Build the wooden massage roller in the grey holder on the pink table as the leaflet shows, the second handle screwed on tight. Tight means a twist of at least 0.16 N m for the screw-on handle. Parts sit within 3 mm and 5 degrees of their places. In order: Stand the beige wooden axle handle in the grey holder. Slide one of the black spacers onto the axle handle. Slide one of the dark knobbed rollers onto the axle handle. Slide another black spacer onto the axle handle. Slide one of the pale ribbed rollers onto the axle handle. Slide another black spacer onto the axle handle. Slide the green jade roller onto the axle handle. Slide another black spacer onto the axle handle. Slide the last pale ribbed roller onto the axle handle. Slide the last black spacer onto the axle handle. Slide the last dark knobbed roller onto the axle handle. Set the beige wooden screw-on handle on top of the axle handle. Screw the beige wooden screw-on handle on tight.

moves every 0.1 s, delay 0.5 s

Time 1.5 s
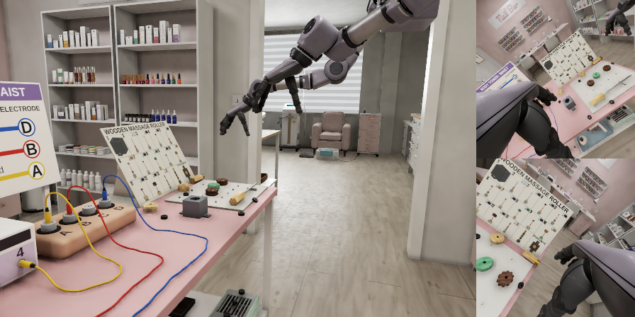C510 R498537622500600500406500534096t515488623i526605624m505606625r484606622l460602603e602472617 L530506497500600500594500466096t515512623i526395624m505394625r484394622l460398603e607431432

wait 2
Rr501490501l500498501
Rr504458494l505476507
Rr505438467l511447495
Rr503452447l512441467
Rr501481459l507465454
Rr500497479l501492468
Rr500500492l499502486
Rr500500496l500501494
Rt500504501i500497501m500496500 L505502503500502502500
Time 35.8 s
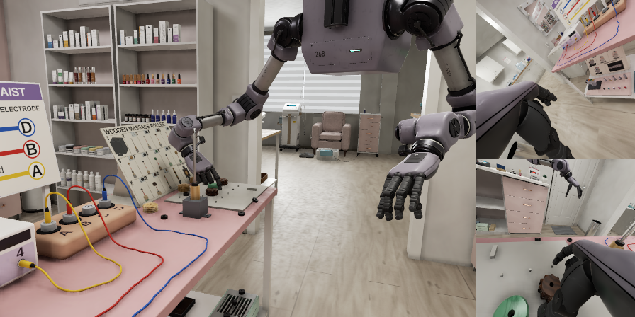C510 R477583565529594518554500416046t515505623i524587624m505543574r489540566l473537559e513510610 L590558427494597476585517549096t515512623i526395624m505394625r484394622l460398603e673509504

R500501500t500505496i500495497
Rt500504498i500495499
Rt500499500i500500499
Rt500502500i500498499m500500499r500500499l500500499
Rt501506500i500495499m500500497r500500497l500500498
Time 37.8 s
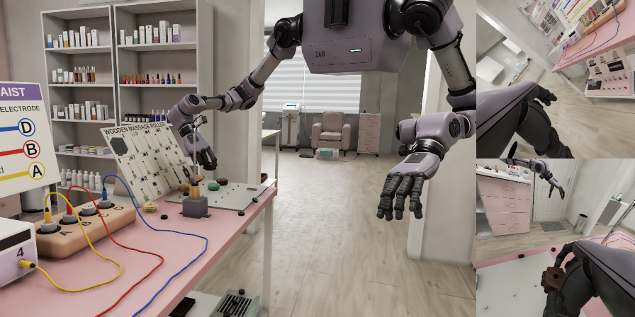C510 R476557554531593518536506407027t515518609i523575610m505544564r488541557l473539552e505496623 L590558427494597476585517549096t515512623i526395624m505394625r484394622l460398603e673509504

R495460471499514500500
R494462469498515501500
R490466467496518501500
R488473466495521500500
R488487472495521500500
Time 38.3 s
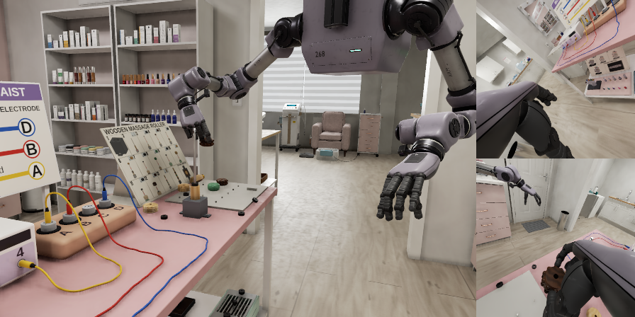C510 R474530537533594511512508401028t515518609i523575610m505545563r488543556l472540551e497486624 L590558427494597476585517549096t515512623i526395624m505394625r484394622l460398603e673509504

R490498478496519500500
R495508488498512499500
R499513496
R499510500
R500504501500500501500
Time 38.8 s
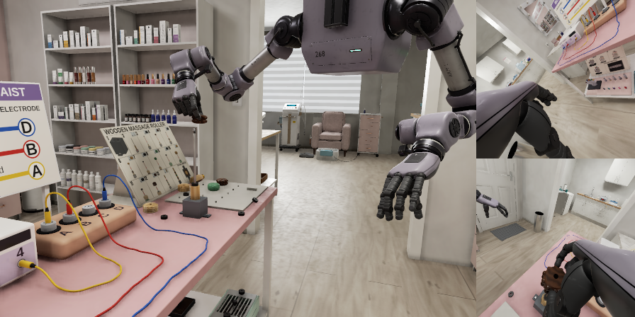C510 R470515520533594496481502402028t515518609i523575610m505545563r488543556l472540551e495495614 L590558427494597476585517549096t515512623i526395624m505394625r484394622l460398603e673509504

hold
hold
R500502500501500499500
R500505500
R500506500
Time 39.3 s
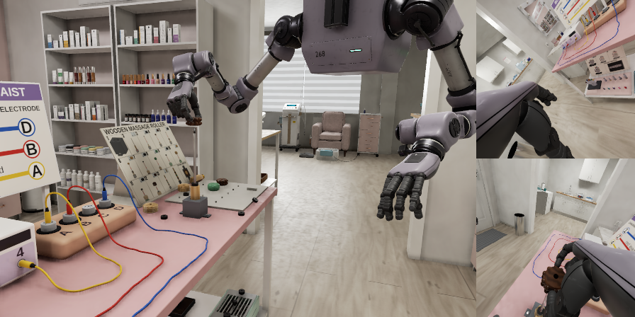C510 R468518516533594488467500406028t515518609i523575610m505545563r488543556l472540551e500502610 L590558427494597476585517549096t515512623i526395624m505394625r484394622l460398603e673509504

R501507501500500499500
R501510500
R500513500
R500523500
R500534500
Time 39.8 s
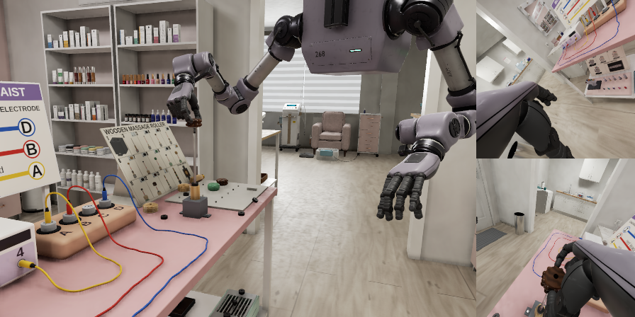C510 R468520516533594489467501406028t515518609i523575610m505545563r488543556l472540551e501503609 L590558427494597476585517549096t515512623i526395624m505394625r484394622l460398603e673509504

R500540500
R500544500
R500545500
R500545500
R500541500
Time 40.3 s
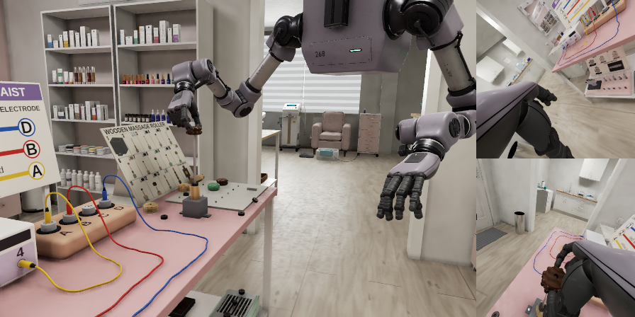C510 R468531516534593489467501406028t515518609i523575610m505545563r488543556l472540551e507509606 L590558427494597476585517549096t515512623i526395624m505394625r484394622l460398603e673509504

R500536500
R500527500
R500517500
R500507500
hold
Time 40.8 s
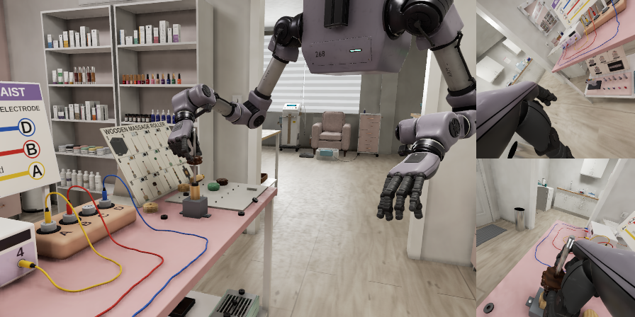C510 R468553516534593489467501406028t515518609i523575610m505545563r488543556l472540551e518518598 L590558427494597476585517549096t515512623i526395624m505394625r484394622l460398603e673509504

R500500500
hold
Rt502506499i499493498
R500500500t501502500i500498500
Rt500499500i500501500
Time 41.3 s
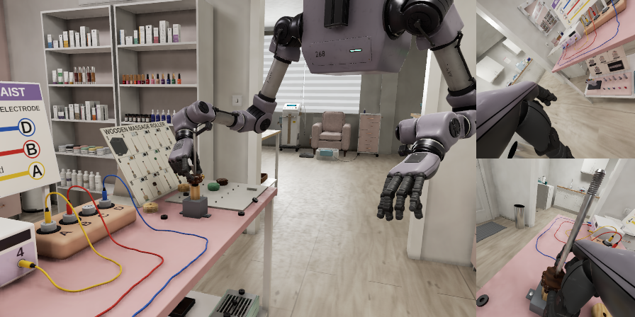C510 R468563516534593489467501406028t515518609i523575610m505545563r488543556l472540551e521520595 L590558427494597476585517549096t515512623i526395624m505394625r484394622l460398603e673509504

R500501500
R499500500t500499500
R495499502i500501500
R489497504t500497502i500503503
R481496506t500494506i501507508m500499503r500499503l500499502
R475496506t500496505i500505506m500498507r500498506l501498505
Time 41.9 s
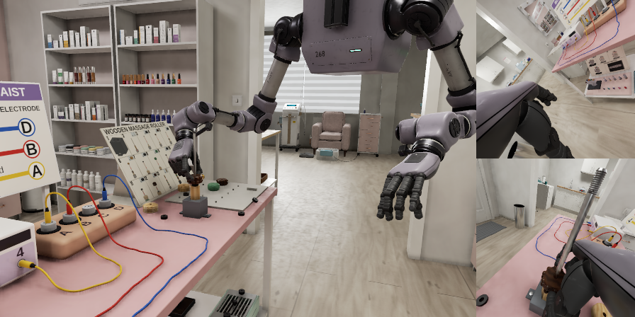C510 R468564516534594489466501406030t515516609i524577610m505545563r488543556l472540551e521520595 L590558427494597476585517549096t515512623i526395624m505394625r484394622l460398603e673509504

R471503502500501500500t500498503m500498508r500498506l501498505
R471513496499502500500i500499500m500500506r500499506l500499505
R476525486500503501500m500501504r500500504l500500504
R480533477501504502500r500500503
R483534474502504501500m500500502
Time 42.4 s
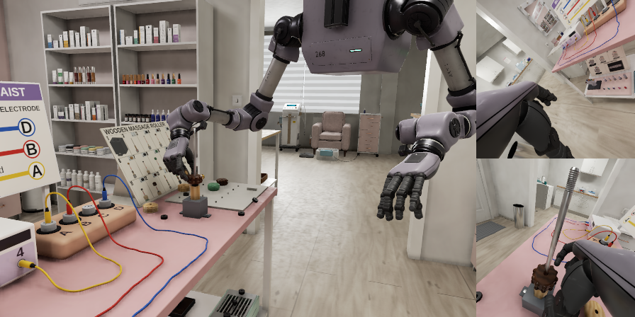C510 R458562518534594489466501406038t515511614i524583617m505543568r489541560l473538554e515518596 L590558427494597476585517549096t515512623i526395624m505394625r484394622l460398603e673509504

R486529478503503501500
R490525486
R496520493501501500500
R499512499
R500504500501500501500
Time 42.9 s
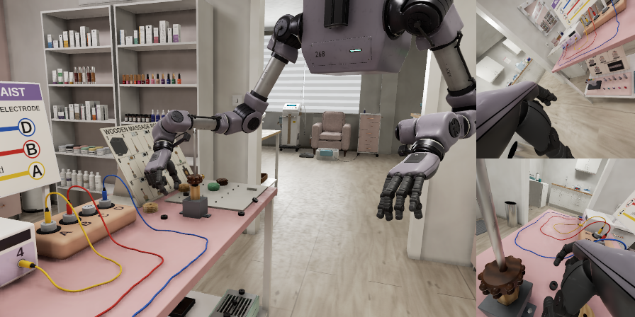C510 R447576510533593488462502408037t515511615i524582617m505544573r489540566l473538559e509519577 L590558427494597476585517549096t515512623i526395624m505394625r484394622l460398603e673509504

hold
hold
R500507500t501502498i500498498
R500514500t501505493i500495493
R500516499
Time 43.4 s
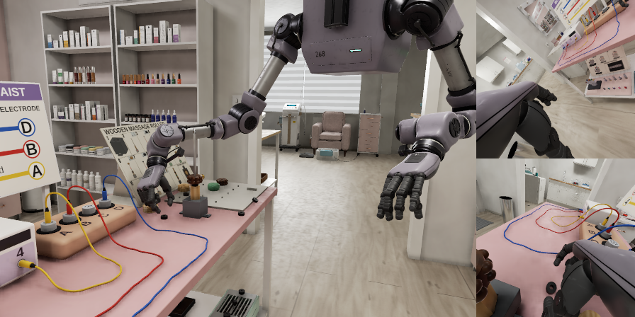C510 R445584506533594490460504408037t515511615i524582617m505544574r489540566l473538559e507518568 L590558427494597476585517549096t515512623i526395624m505394625r484394622l460398603e673509504

R500514500t500504496i500496496
R500511500t500504499i500496499
R500508500t500504500i500495500
R500505500t500506500i500495500
Ri500495500
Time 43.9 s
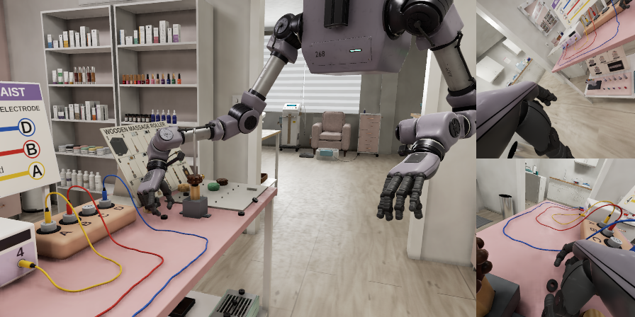C510 R445589506533594490460504408030t516515609i524578611m505544574r489540566l473538559e506518566 L590558427494597476585517549096t515512623i526395624m505394625r484394622l460398603e673509504

Ri500495500
Rt500502500i500495500
Ri500495500
Rt500502500i500495500
Rt500503500i500495500
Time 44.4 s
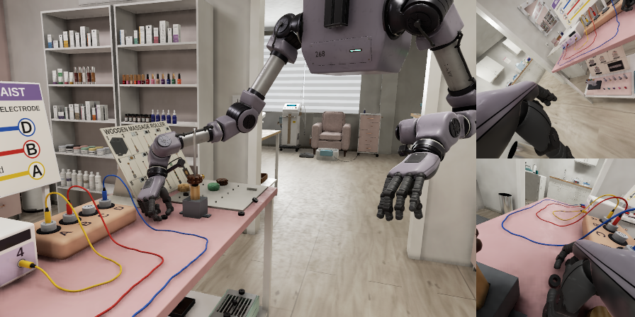C510 R445593506533594490460504408020t516522608i523571610m505544574r489540566l473538559e505517564 L590558427494597476585517549096t515512623i526395624m505394625r484394622l460398603e673509504

Rt500503500i500495500
Rt499504500i499495500
R500499500t499500500i500499500
R500494500t500501499i500498498
R500487501t501504498i500496497m500500497r500500497l500500498
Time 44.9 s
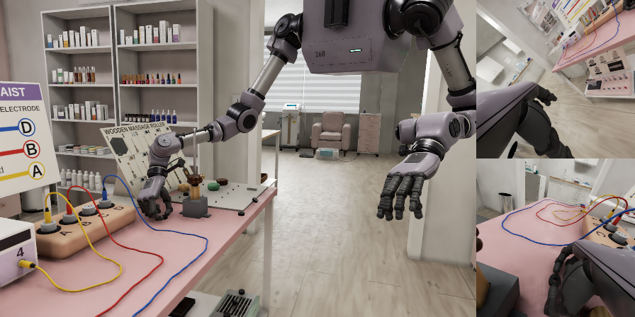C510 R445593506532594490460504408012t516526608i522562610m505544574r489540566l473538559e505517564 L590558427494597476585517549096t515512623i526395624m505394625r484394622l460398603e673509504

R501478502499500500500t501507498i499494497
R503469503m500500497r500500497l500500497
R506460505499499499500t501507498i499493497m500500497r500500497
R508454507498498499500m500500497l500500498
R508451507498498499500t501507498i499493497m500500497r500500497l500500498
